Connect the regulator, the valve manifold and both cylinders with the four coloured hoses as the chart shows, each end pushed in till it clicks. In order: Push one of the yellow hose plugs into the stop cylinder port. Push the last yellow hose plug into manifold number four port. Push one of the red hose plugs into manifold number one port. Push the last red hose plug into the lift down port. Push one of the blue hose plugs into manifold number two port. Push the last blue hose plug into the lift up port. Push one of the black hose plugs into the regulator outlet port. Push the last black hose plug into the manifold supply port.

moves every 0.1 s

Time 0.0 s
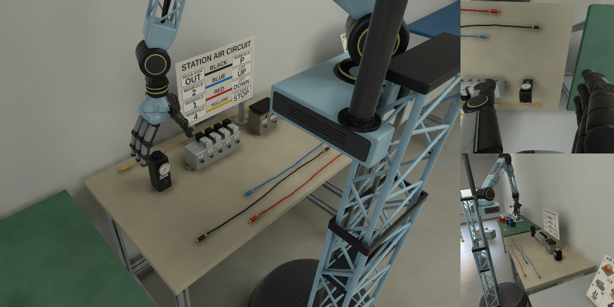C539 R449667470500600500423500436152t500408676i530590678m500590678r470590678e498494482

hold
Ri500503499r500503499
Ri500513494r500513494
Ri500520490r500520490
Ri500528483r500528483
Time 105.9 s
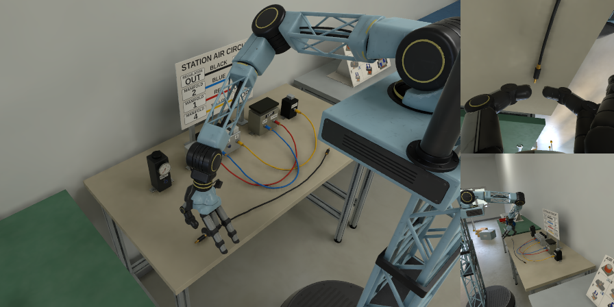C539 R474737443491598485578498438018t500478658i530625656m500519660r470625657e535602530

hold
R504509502
R507518504500499500500e503511500
R507526504e504518499
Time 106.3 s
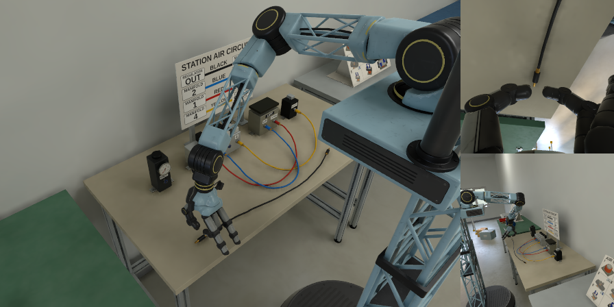C539 R475741444491598485579498438018t500478658i530625656m500519660r470625657e536604530

R504526503e503520497
R502522501e501516496
R501514501e500510497
R500508500e500506498
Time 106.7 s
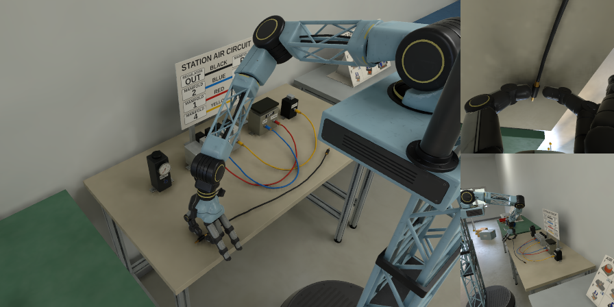C539 R476750445491598485579497439018t500478658i530625656m500519660r470625657e536611529

R500505500500500500500
R500503500
hold
hold
Rt500501501m500498500
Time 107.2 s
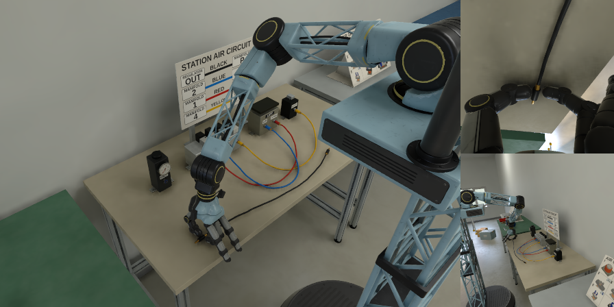C539 R476751445491598485579498439017t500479657i530625656m500519660r470625657e536611529

Rt500504501m500495500
hold
Rt500504500m500495500
Rt500499500m500499500
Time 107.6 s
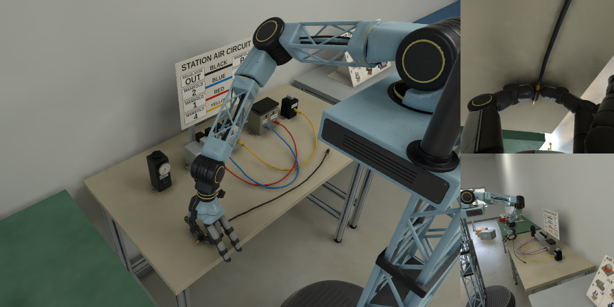C539 R476751445491598485579498439010t500482658i530625656m500515660r470625657e536611529

Rt500505497i500496503m500489494r500498502
Rt500512493i500493506m500479487r500494505
Rt500517490i500493506m500473481r500492507
Ri500492506m500475483r500492506
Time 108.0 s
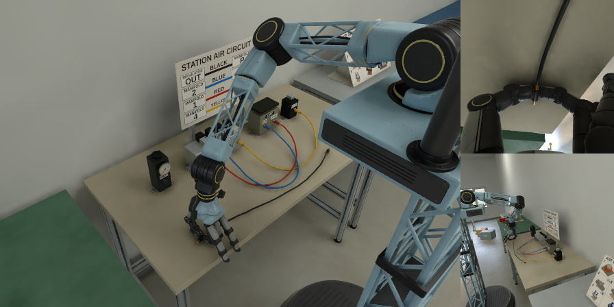C539 R476751445491598485579497439006t500483657i530618662m500512658r470619662e536612529

Rt500518490i500492506m500474483r500492506
Ri500492506r500492506
Ri500492505r500492505
Ri500492505r500492505
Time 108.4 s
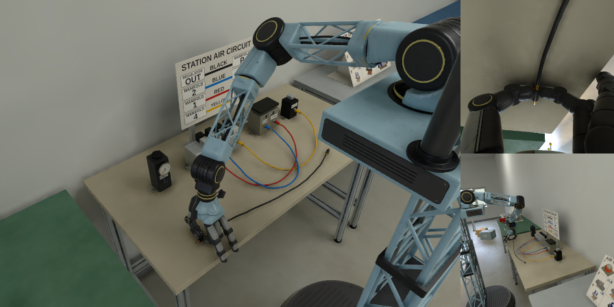C539 R476751445491598485579497439005t500483657i530611667m500512659r470608670e536611529

R500501500i500492505r500494504
Rt500517489i500513490r500515489
Ri500516487
Ri500516487
R500501500i500510491r500509492
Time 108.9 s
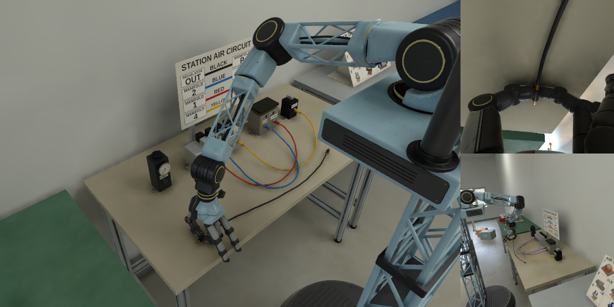C539 R476751445491598485579497439005t500484657i530624657m500512659r470620661e536611529

Ri500503497
Ri500499501r500504496
hold
hold
hold
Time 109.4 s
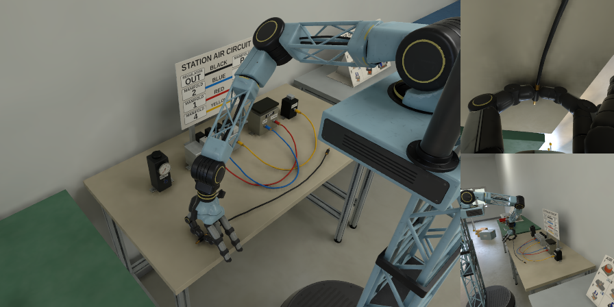C539 R476751445491598485579497439005t500484657i530626655m500512659r470626655e536611529

hold
R500494500
R500485500
R501473499500504500500e504485508
R502466499500508500500e507484510
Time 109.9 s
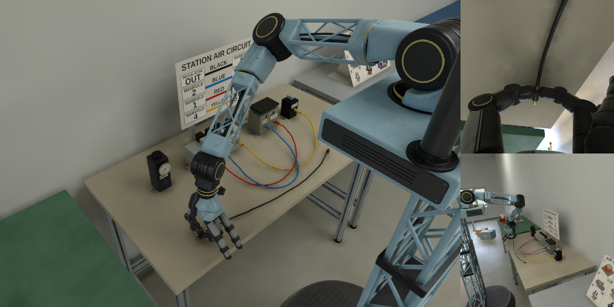C539 R476745445491598485578498437005t500484657i530626655m500512659r470626655e537608530

R503463499500513500500e510485512
R502464500500517500500e510486511
R502471501500520499500e512495510
R501477503500520499500
